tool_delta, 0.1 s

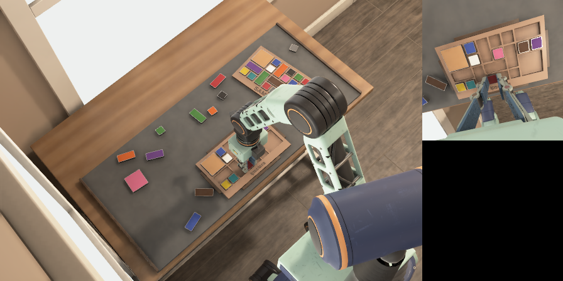R 12 1506 637, 0 100 0, 75 0 66, 23. Base. Camera 1547, -6 90 43, 100 7 0

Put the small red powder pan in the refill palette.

R500500500499501500515 B500500500
